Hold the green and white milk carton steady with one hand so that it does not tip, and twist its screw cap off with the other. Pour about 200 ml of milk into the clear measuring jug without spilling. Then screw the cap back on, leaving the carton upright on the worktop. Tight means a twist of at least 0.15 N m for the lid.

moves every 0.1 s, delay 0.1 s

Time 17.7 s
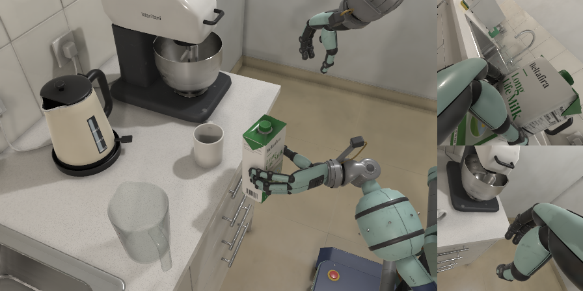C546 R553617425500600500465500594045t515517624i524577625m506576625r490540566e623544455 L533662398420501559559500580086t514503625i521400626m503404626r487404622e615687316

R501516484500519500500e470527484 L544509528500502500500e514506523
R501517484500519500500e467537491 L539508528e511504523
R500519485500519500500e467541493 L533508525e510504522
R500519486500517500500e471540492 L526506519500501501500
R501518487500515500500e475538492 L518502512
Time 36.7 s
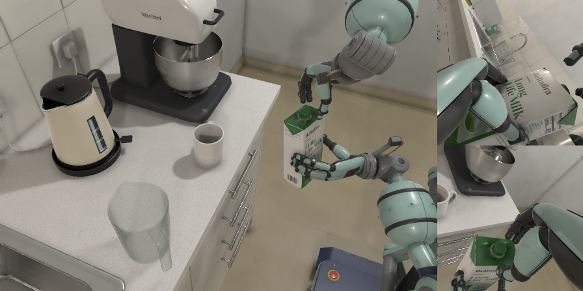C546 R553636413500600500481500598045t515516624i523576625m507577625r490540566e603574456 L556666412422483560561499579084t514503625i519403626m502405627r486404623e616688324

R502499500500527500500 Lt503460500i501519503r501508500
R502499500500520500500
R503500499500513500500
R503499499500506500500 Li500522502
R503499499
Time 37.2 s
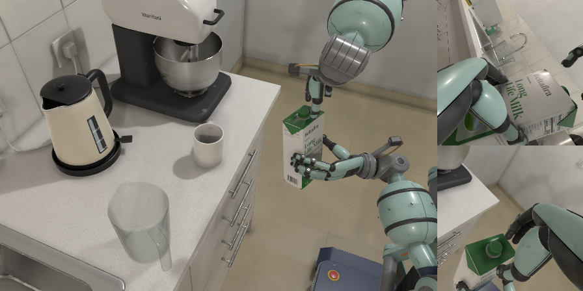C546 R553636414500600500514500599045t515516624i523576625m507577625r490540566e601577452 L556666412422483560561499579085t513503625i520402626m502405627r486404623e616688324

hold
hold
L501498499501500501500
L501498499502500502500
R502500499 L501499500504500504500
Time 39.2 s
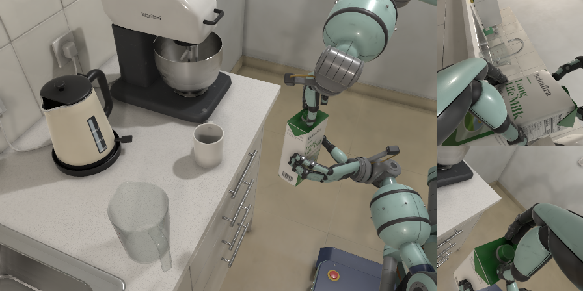C546 R552642414500600500513500599044t515517624i523576625m507576625r490540566e600580451 L556666412425466556561496579084t513503625i519403626m502405627r486404623e612687325

Rt500510500i500491500m500490500
Rt500510500i500490500m500489500
Rt500509500i500489500m500489500
Rt500509500i500496500m500495500
Rt500499500i500501500m499499500
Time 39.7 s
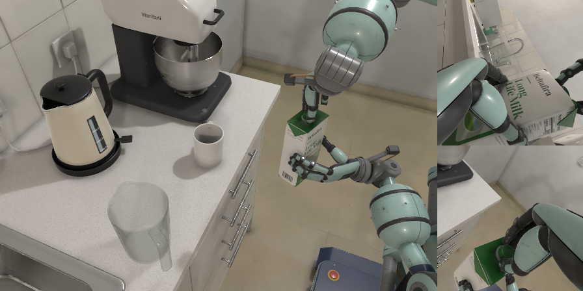C546 R552642414500600500513500599022t515527625i524564626m507564626r490540566e600580451 L556666412425466556561496579084t513503625i519403626m502405627r486404623e612687325

R503499499t502516495i499494498m499492496r500500498
Rt504532486i498484494m499484491r500500497
Rt505542478i497478491m499478488r500500497 L501498500
Rt505540479r500500497
Rt505541479i496478491m497477489r500500497
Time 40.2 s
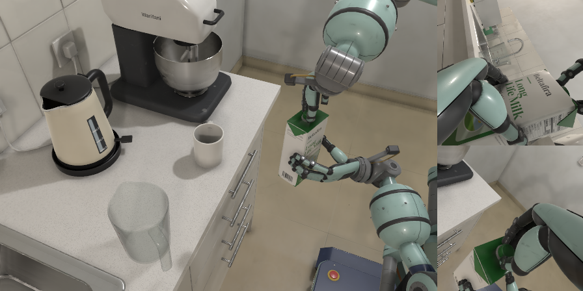C546 R552642414500600500513500599019t517530624i525563625m510563625r490540563e600581452 L556666412425466556561496579084t513503625i520403626m502405627r486404623e612687325

Rr500500497
Rr500500497
Rt504538481i494481493m498479490r500501497 L502498499501500501500
Rt504536484i494483494m498481491r500501497
Ri495482493
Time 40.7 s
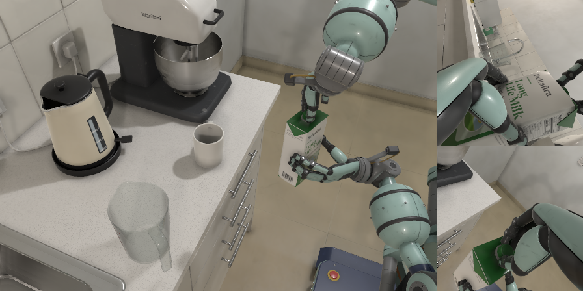C546 R552642414500600500514500599019t516529624i525563625m509563626r490541558e600580451 L556666412425465556561496579084t513503625i520403626m502405627r486404623e612687325

Rt503535484r500501498
Rm501483491
Rt504532486i496483493m502484492r500502499
Rt504533486i496482493 Lt506460500i499519502
hold
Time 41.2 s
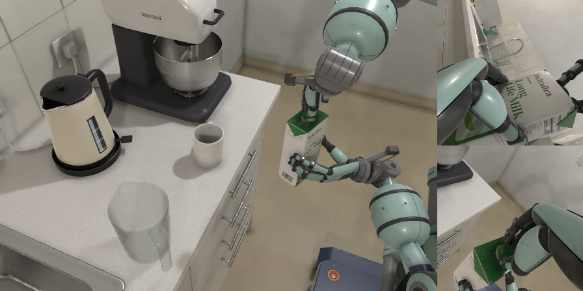C546 R552642414500600500513500599018t516530624i525563625m504561625r490543556e600580451 L556666412425465556561496579084t512503625i519403626m502405627r486404623e612687325

Rt504534485
hold
hold
R502499499501493501500t503533485
R502499500501486501500
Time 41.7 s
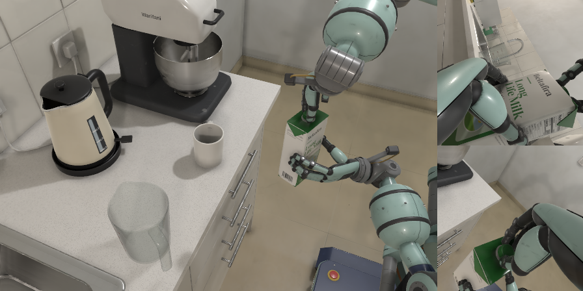C546 R552642414500600500509500600018t516530624i525563625m504561625r490543556e600580452 L556666412425465556561496579084t513503625i519403626m502405627r486404623e612687325

R503499500500483500500e500508510
R503499499500481500500
R502499499500481500500t499534484i496481492m501485492
R502498499500481500500e504496510
R502498499500480500500e506490510
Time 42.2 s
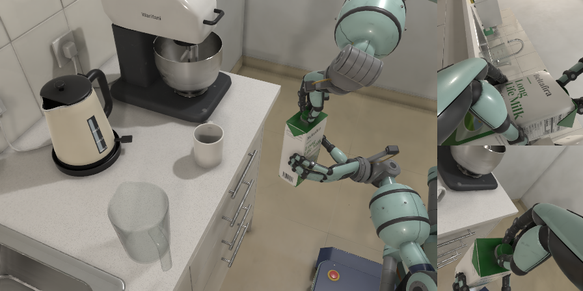C546 R552642414500600501476499597017t521530624i524564626m505559624r490543556e602579458 L556666412425466556561496579084t513503625i519403626m502405627r486404623e612687326

R502498499500480500500t496535484i497478491
R502498499500482500500t494535484i497477491
R502499499499484500500t492536483i496476490
R502499499499487500500t491536483
R502499499500491500500
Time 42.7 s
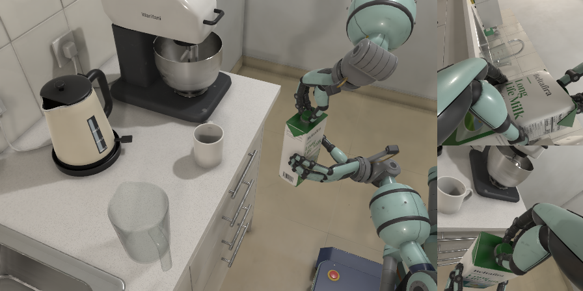C546 R552642414500600501446500584017t520530624i523565626m505560624r490543556e605576463 L556667412424466556561496579084t514503625i519403626m502405627r486404623e612687326

hold
R502499499500499501500m501483491e500502501
Rt500537482m500480490
hold
Rt505538482i498479491m499480490
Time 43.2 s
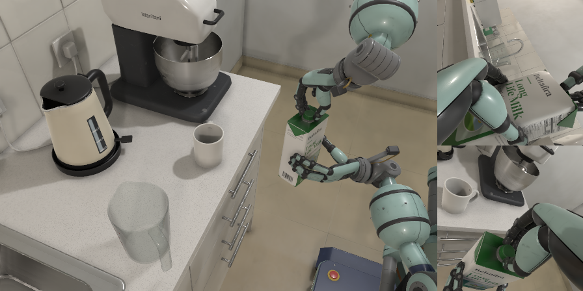C546 R552642414499600501444499583017t509531623i523562625m504562625r490543556e605575463 L556666412425465556561497579084t513503625i519403626m503405627r486404623e612687325

Rt507537483m502479490 L501497499499501498500
L501497498497503496500
Rt510530488i494485494m495484494 L500497497496506493500
Rt514526491i494488495m494486494 L499496497494509492500
Rt516527490i495487495m494485493 L498496496492513491500
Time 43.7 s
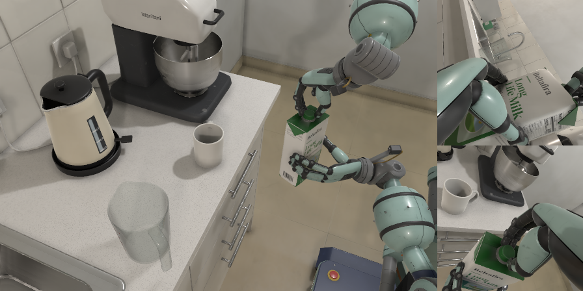C546 R552642414499600501444499583016t505532622i524561625m509564626r490543556e605575464 L556666412428476565568496574084t514503625i519403626m503405627r486404623e612686319

Rt515530488i496484493m497482491 L497495495491515491500
Rt512531487i496480492m498481491 L497495495491517492500e478485471
Rt508534484i496477490m499480490 L497496496492518492500t502460500r501507500e473481470
Rt506537482i496473489m499480490 L496495497493519494500
Rt504538481i496472488 L496496497493519496500
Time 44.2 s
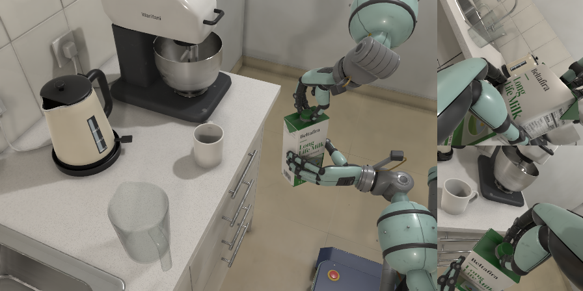C546 R552642414499600501444499583017t519531623i522566626m507561625r490543556e606575464 L555666410451495587587496549084t515503625i518403626m503405627r487404623e602678301

L495496497495519497500
Rt500538481 L495496497497520498500
Rt502536482i490472487m499483491 L495496497498520499500
Rt506530485m499485492 L496497498499519500500t501460500i503520503r501508501
Rt509527488i489476489m500485492 L496497499499518500500
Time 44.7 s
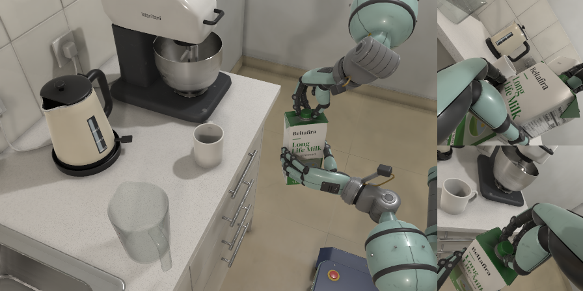C546 R552642414499600501444499583014t511535622i524566626m504560625r490543556e606575464 L553666410485500599599496515084t514503625i518402626m503405627r487404623e593664285

Rt510527488i496476490 L496497499499517500500
Rt508530487i498472489m501485492 L497497499499513500500
Rt505531485i497471488m500486493 L499498500499509500500i502522503r500507500
Ri493470487m500488494
Rt509527488i485472487m500491496 L502497500498502501500
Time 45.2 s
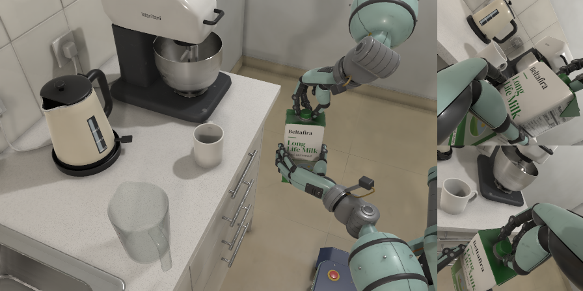C546 R552642415499600501444499583009t511536622i532563625m507557623r490543556e606574464 L552666409506499600600496494085t515503625i518401626m503404627r487404623e589657280

Rt511523490i488475489m499492496
Rt510523490m499495497
Rt508518493i495480492m500496498 Lt500460500i503523503r501508501
R502498497t502507498i499493498m501499499
R502497497t499500500i501500500m501500500
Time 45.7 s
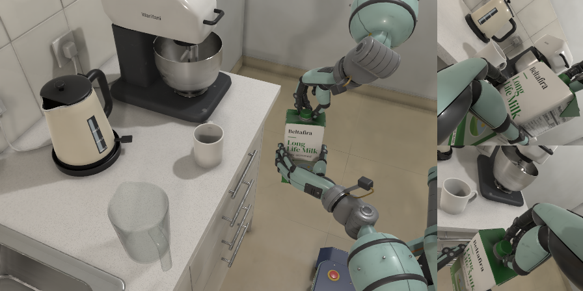C546 R552641414500600501444499583013t513534622i525567626m507557623r490543556e606574464 L552666409507500600600496493085t515502625i519401626m504404627r487404623e589657279

R501495496m501500500
R500494496t499499500i500499500m500500499 Lm500517498r500507500
R500493496499506500500i500499500
R500493497499513500500t500497499i499501499m500502499 L503500501
R499495497500516500500t501493501i499504499m500509501r500499503
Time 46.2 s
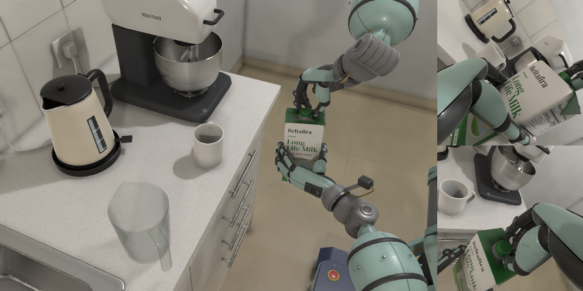C546 R551639414500600500452500588017t512532622i526569626m507560624r490543556e605574462 L552665409507500600600496493085t516502626i519401626m504404627r487404623e589657279

R498496496500517500500t502489502i499508499m500515501r500499505
R498497496500515500500t502487502i498511499m499519500r500499505e491514487 Lt497461499i503523503r501508501
R500499496500512500500t502491501i498506500m499515499r500499505e491519492
R502500498500507500500t502495500i499500500m499505500r500499505e494515496
Rt501498500m500497501r500499504
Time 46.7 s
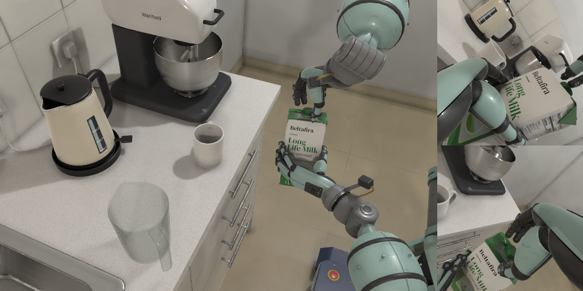C546 R550639413500600500474500597048t514518624i524579625m506582624r490541563e602579457 L552666410507501600600496493084t509503625i521402626m503404627r487403623e589656280

Rr500499503
R502498499t500499500
Lt507460500i500521502r500509501
hold
hold
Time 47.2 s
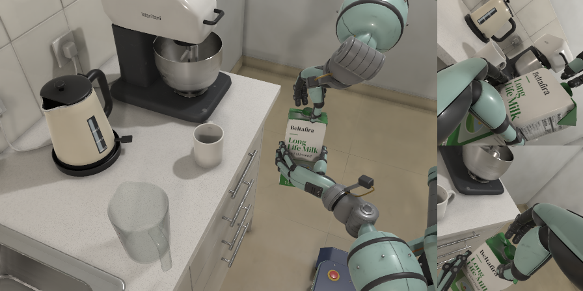C546 R550639413500600500474500597045t515517624i524577625m506577625r490540566e602579457 L552666410507501600600496493084t510503625i521403626m503404627r487403623e588656280

R502496499 Lt507460500i499520502r500509501
R503493499 L501498499
R503488499 L498497498500499500500
R503485499 L494496497500498500500t507460500
R502483500 L488494494500498500500
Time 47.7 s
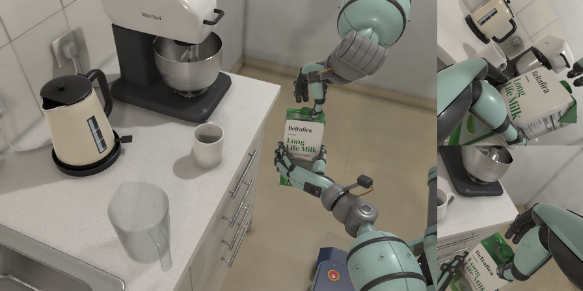C546 R550634413500600500474500597045t515517624i524577625m506577625r490540566e602576457 L551665409505501600600496495084t512503625i520403626m502405627r486404623e588656280

R502483500 L481492492501497500500
R502487499 L473489489501496500500
R502491499 L468486487500496500500
L465484485500495501500
L464483483500495501500
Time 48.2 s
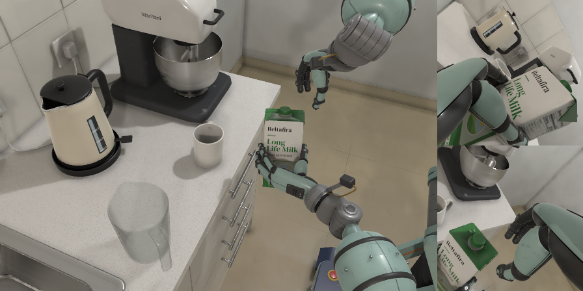C546 R550629413500600500474500597045t515517624i524577625m506577625r490540566e603574457 L535660404499501600600496501084t513503625i520402626m502405627r486404623e584650278

L464483483500495500500
L463484483500494500500
L463485484501495501500
L462488486501495501500
L461493489500494500500
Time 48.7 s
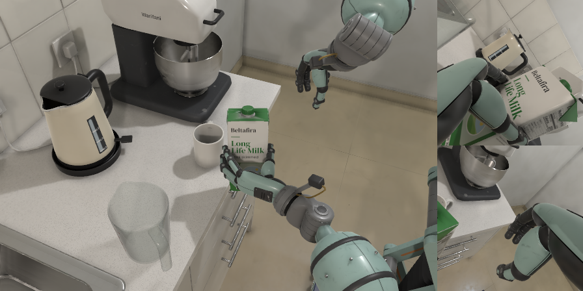C546 R550629413500600500474500597045t515517624i524577625m506577625r490540566e603574457 L513654396490500599599497510084t513503625i520402626m502405627r486404623e580645277

L461496492500494500500
L463502497500494500500
R503499499 L466505500500494501500
L473507502500496501500
L479506502501496500500
